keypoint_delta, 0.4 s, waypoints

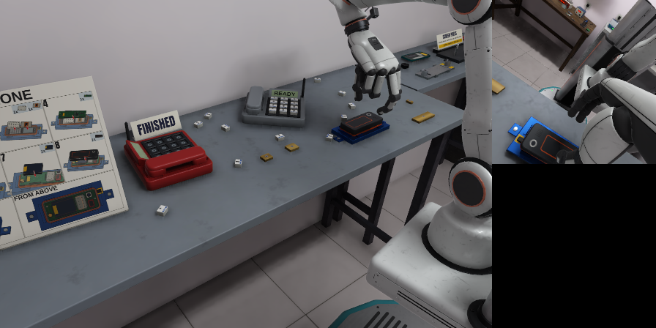R 369 509 1073, -1 100 2, 59 2 -81, 67, tips 21 22 177, 34 111 178, 9 111 178, -14 57 93, -30 55 84. Base. Camera 616, 1 56 83, 100 -2 0

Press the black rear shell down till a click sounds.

R506475481500500500506498493t500500500m500500500r500500500l500500499 B500500500
